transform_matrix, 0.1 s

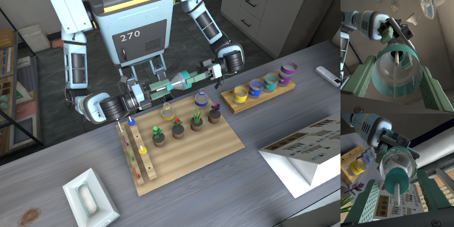R 467 -26 290, 0 100 1, 24 -1 97, 56. L 468 54 289, 0 -100 -2, 81 -1 59, 61. Base. Camera 960 -186 841, -56 18 -81, 40 91 -7
right matrix: -0.970 0.243 -0.003 0.467 -0.005 -0.010 1.000 -0.026 0.243 0.970 0.011 0.290; gripper: 0.056
left matrix: 0.591 0.807 -0.001 0.468 0.019 -0.015 -1.000 0.054 -0.806 0.591 -0.024 0.289; gripper: 0.061
base: 0.000 0.000 0.000

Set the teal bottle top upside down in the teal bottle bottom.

right matrix: -0.970 0.244 -0.003 0.467 -0.005 -0.010 1.000 -0.034 0.243 0.970 0.011 0.290
left matrix: 0.592 0.806 -0.001 0.468 0.024 -0.018 -1.000 0.069 -0.806 0.591 -0.030 0.292; gripper: 0.058
